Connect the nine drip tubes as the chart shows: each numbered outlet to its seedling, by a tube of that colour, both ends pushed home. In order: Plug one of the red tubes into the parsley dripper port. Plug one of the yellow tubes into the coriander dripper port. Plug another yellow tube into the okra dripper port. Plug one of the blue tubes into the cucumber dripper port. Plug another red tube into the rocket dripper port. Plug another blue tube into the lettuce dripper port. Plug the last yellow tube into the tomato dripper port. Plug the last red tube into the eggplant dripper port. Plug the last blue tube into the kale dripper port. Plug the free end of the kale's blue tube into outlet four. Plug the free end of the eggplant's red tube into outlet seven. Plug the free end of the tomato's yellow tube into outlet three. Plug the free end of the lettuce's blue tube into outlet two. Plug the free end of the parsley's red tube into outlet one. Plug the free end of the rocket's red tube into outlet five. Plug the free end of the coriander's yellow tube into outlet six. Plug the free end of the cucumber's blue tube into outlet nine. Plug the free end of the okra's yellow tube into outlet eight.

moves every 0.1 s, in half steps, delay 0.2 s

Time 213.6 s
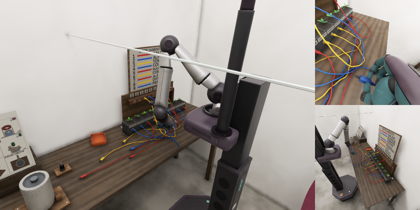C526 R505669515469591526575506566002t518535605i519558607m506545563r490543556l478542551e516537500

R453468623
R459470626
R459470626
R461472624
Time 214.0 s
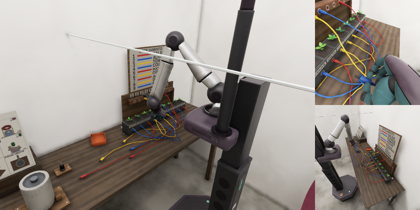C526 R496663535468591525572507569002t518535605i519558607m506545563r490543556l478542551e523533508

R459472624
R459472624
R461472626
R461474626
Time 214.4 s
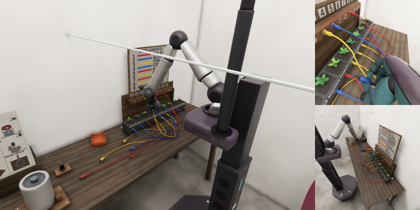C526 R488659557468591525572507569002t518535605i519558607m506545563r490543556l478542551e528534515

R459482624
R458500612
R460524590
R468538561
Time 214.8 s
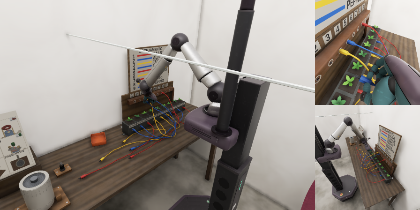C526 R481656578468591525572507569002t518535605i519558607m506545563r490543556l478542551e530539524

R477538536
R488526517
R495514507
hold
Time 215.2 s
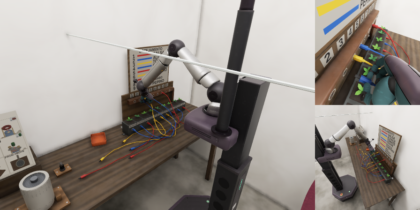C526 R476662587468591525572507569002t518535605i519558607m506545563r490543556l478542551e527548528

hold
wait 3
R504498500
R506498501
hold
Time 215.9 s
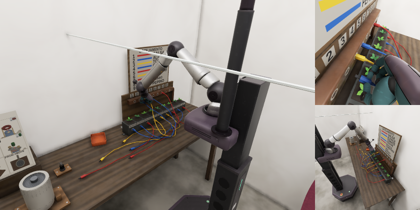C526 R476663587468591525572507569002t518535605i519558607m506545563r490543556l478542551e526548529

hold
hold
hold
R498498504498500496500
R495496509491498491500
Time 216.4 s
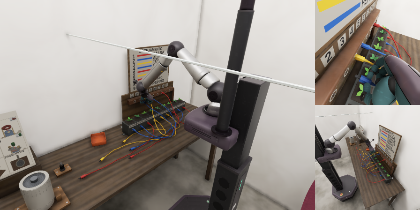C526 R476663588468591525572507569002t518535605i519558607m506545563r490543556l478542551e527548529

R489494513485498485500
R487494515483498486500
R488494517485500487500
R488496517
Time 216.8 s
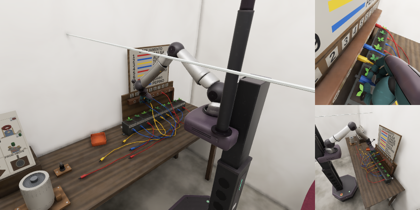C526 R474662589474595519572506569002t518535605i519558607m506545563r490543556l478542551e527551531

R487496515496500496500
R489498513
hold
hold
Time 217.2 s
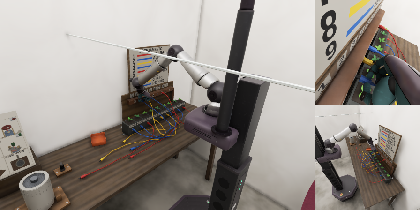C526 R472662592477596514572507569002t518535605i519558607m506545563r490543556l478542551e527555534

hold
R493496507
R489496509
R485496511
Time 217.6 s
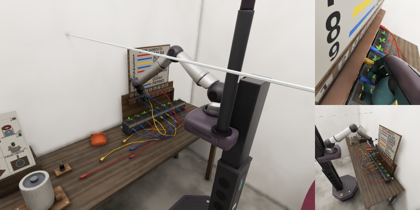C526 R472662592477596515572507569002t518535605i519558607m506545563r490543556l478542551e527555534

R485496511
R485496511
R483494512
R483496510
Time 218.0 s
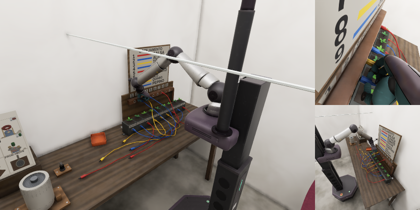C526 R471662593478596515573507568001t517536605i518558607m506545563r490543556l478542551e526557534

R487494507
hold
R487496509
hold
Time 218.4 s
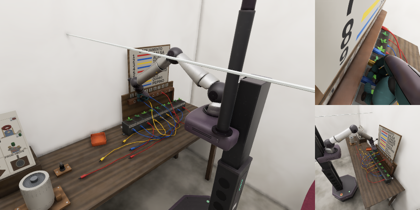C526 R470662594478596515573507568001t516536605i518559607m506545563r490543556l478542551e526558534

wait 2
R494496505
R500496500
R502496498
R504496496t503515492i504484490
R502496496500498500500t500506497i501494497
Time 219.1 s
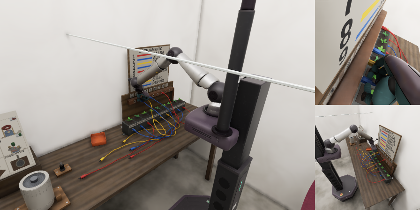C526 R470662594477596515573507568001t517536605i519558607m506545563r490543556l478542551e526557534

Rt499499500i500501500
R500498498t499496501i500503500
Rt499496500e493500495
hold
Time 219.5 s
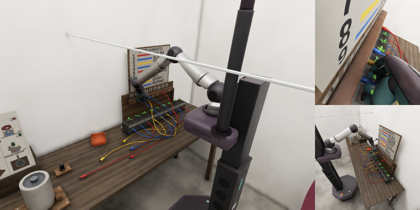C526 R470662594477596515572507569004t517534606i518561608m506545563r490543556l478542551e526556534

Rt500500499
hold
R504494500t500498500i499503500m500499502r500499502l500499501
R506484497t501497501i499504500m500499506r500498504l501498503
